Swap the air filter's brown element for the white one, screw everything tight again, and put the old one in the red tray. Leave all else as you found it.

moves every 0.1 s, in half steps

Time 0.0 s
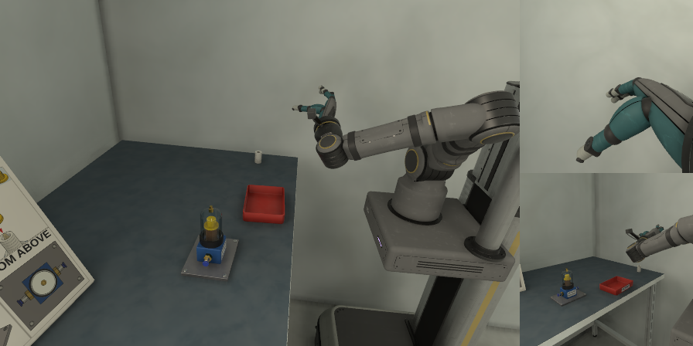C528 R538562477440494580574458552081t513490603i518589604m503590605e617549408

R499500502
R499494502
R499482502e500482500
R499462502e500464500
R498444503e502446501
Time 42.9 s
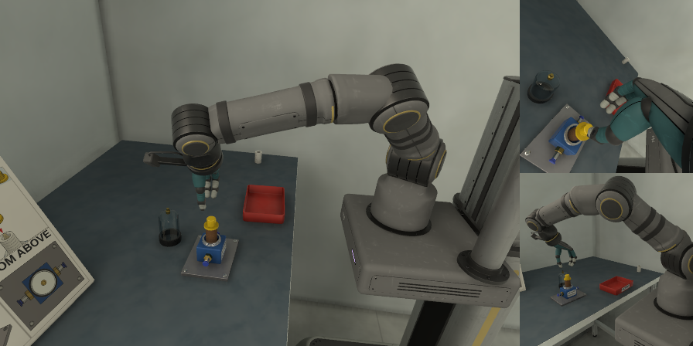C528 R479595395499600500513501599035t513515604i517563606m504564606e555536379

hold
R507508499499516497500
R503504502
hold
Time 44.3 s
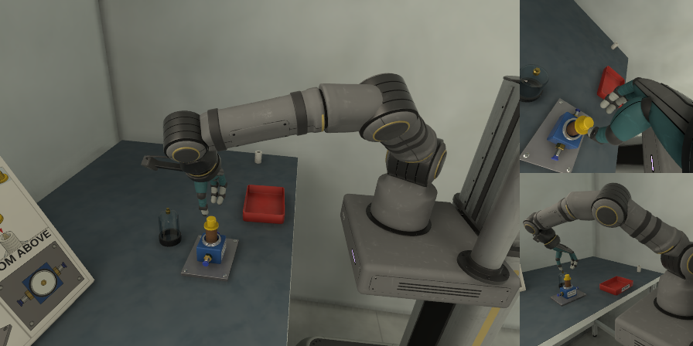C528 R481598394500600500532500595035t513515604i517563606m504564606e552539379

R501498503
hold
R501502503500504500500t500503500i500497500m500498500
R501508503500510500500t500508499i500494499m500497499
R499518502500520500500t500504500i500497500m500498500
R500528500500528500500t500499500i500501500
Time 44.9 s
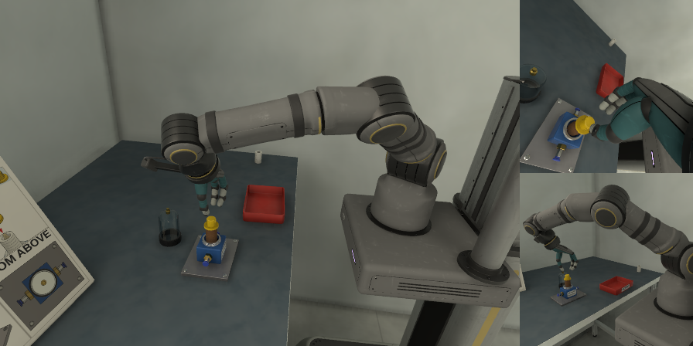C528 R481600394500600500537500593027t513520604i517559605m504561605e551540379

R500536500500534500500
R501540503500534500500
R501534503499528502500t500505500i500493500m500494500
R501526503499518502500t500511500i500488500m500489500
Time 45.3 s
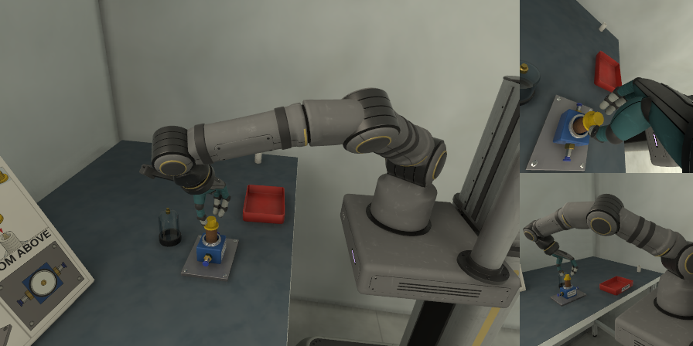C528 R481605394500600500553500585027t513519604i517559606m504559606e547545380

Rt500509500i500491500m500491500
Rt500506499i500496499m500497499
R499502502t501514496i500491497m500496498
Rt502522491i500486494m500494497
Rt502523491i499485494m500493497
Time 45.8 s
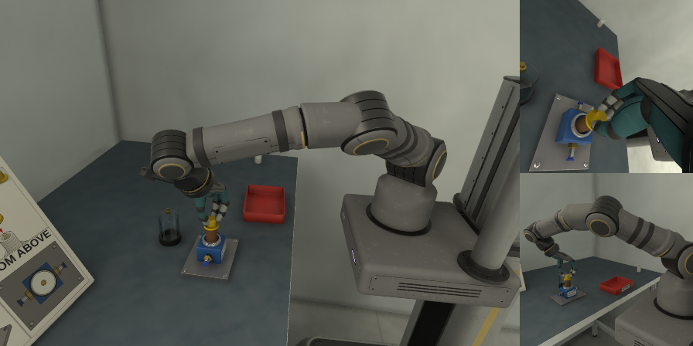C528 R481607394499600500555500584012t513527604i518552605m504551604e546546380

Rt502523491i499484494m500493498
hold
R501500503
hold
R501500503500492500500
R501500503500476500500
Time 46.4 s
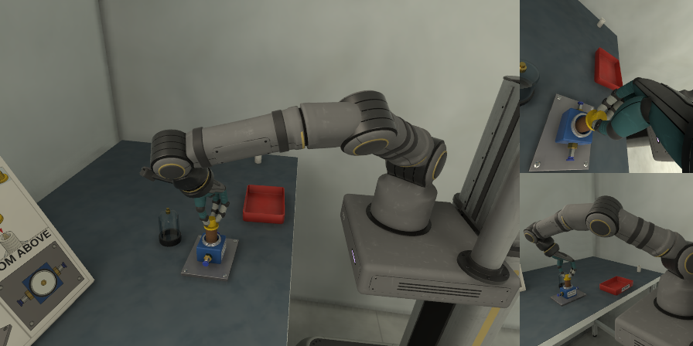C528 R481607394500600500554500584011t513527604i518552605m503550605e546546380

R501500503500448500500
R501500503500414500500
R501500503500384500500
R501500503501366498500
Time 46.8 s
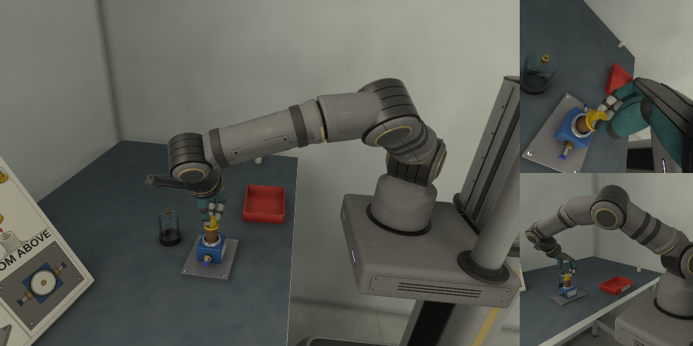C528 R481607394499600500520501598011t513527604i518551605m503550605e554539377

R501500503501360498500
R501500503503356499500
R501500503500356500500
R501500503500356500500
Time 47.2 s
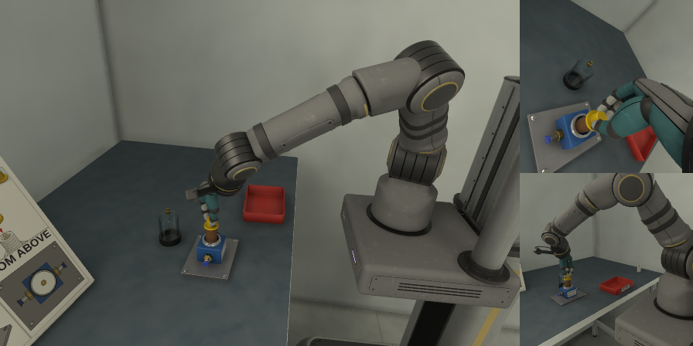C528 R481607394500600500455500589011t513527604i518551605m503549605e567525383

R501502503500362500500
R501502503500374500500t502522491i499487495m501496497
R501502503500384500500
R501502503499398502500
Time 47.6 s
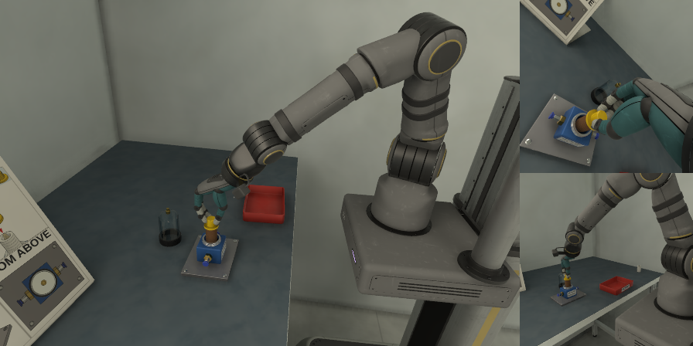C528 R482607394501600500405501530011t514528604i518552605m503550604e571516398

R500500504499410502500t501522491i499485494m501494498
R498500503499422502500e486492582
R498500503499426502500
R498502503499424502500e479504571
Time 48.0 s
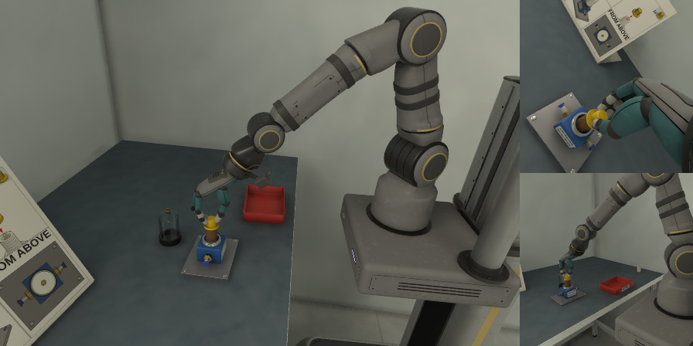C528 R482607394501600500401501489011t513528604i519552605m504551604e569514412

R498500503499420502500i498484493m500492496
R496500502497414501500
R496500502497402501500
R496500502496384500500
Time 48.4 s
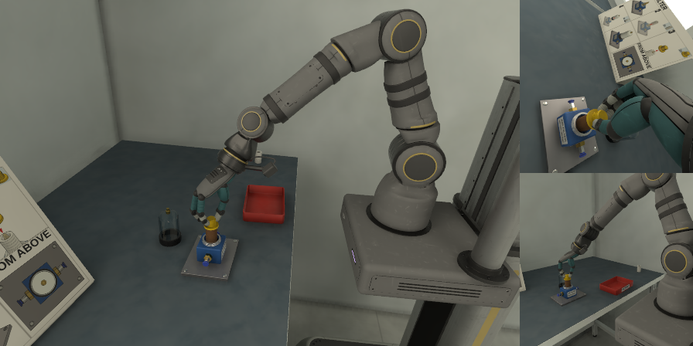C528 R482607394501600502418501443011t513528604i517552605m503551604e565516421

R497500501496370500500
R497500501496360500500
R497500501497358501500
R499500502497356501500
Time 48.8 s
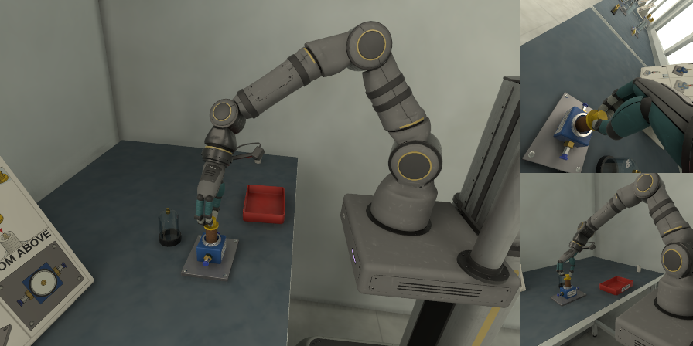C528 R482607394500600501476501403011t513527604i517552605m503550604e554523430

R499500502498356499500
R499500502499358497500t502522491i500486495m500494498
R499500502499370497500t501511497i500493498m500497499
R499500502499392497500t499500500i499500500m500501500
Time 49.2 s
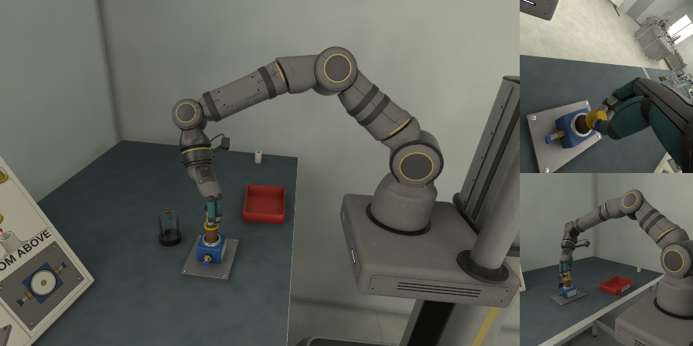C528 R481606394499600500549501413011t514527604i517552605m503550604e540537430

R499500502499424497500t500499500i500501500
Rt499498500i500501500m500502500
R501500503501480498500t499498500i500502500m500503500
R501500503t499497500i500503500m500504500
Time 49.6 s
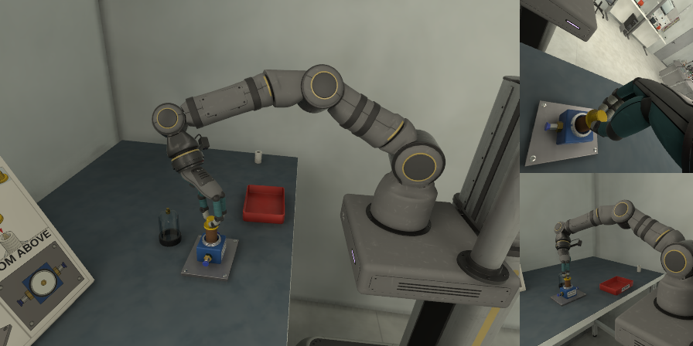C528 R481607394500600500574500433016t514525604i517554605m503551604e534544426

R501500503500498500500t500495500i500506500m500506501
Rt500496500i501504500
Rm500504501
R500498500500510500500
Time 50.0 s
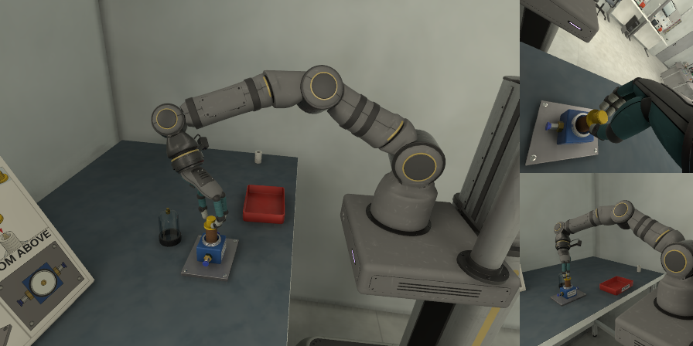C528 R481607394500600500575500434026t513520604i517559605m503558605e534544426

R500498500500524500500
R500498500500556500500
R499498502500590500500
R501498503500618500500
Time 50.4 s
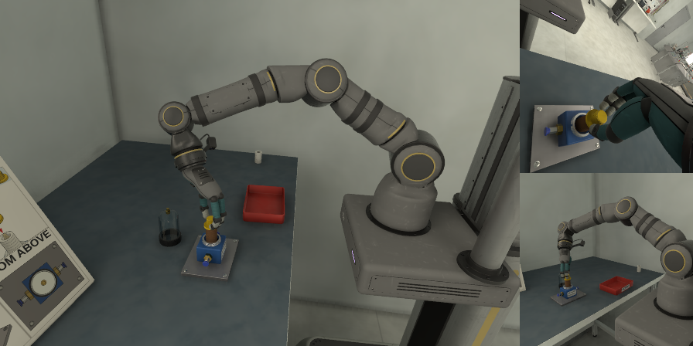C528 R481607394500600500558500419026t513520604i518559605m503559605e537540429

R501498503500634500500
R501498503497642501500
R501500503497644501500
R502500505497644501500
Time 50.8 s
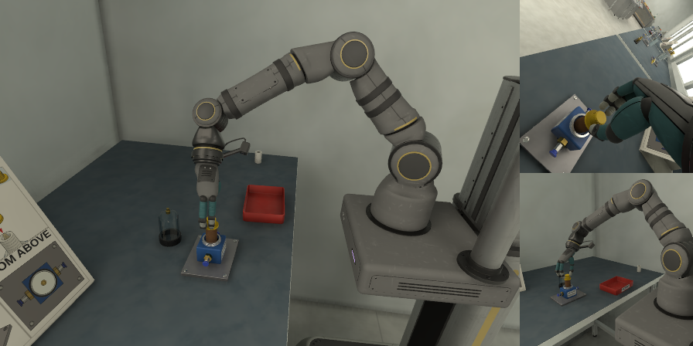C528 R481607394500600500489500401026t513520604i518559605m503559605e551526432

R502500505500644500500
R502500505500638500500
R502500505500628500500
R502500505500618500500
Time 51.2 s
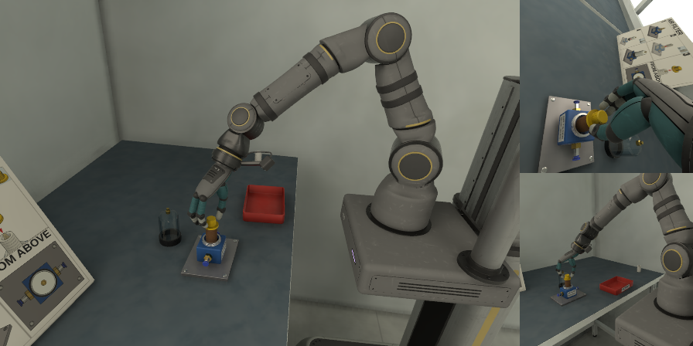C528 R482607394501600500424501435026t513520604i518559605m503559605e563517424

R499498502501602503500
R499496497501588503500
R498494496500578504500
R498494496499576502500e523500423
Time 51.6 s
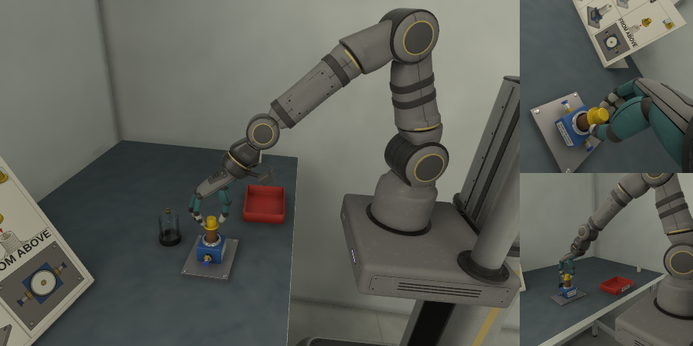C528 R482608395502600500402502481026t513520604i518559605m503559605e569514412

R497494498501582503500
R495494502501588503500
R494492503502596504500e507520410
R494492503505610503500e499532405
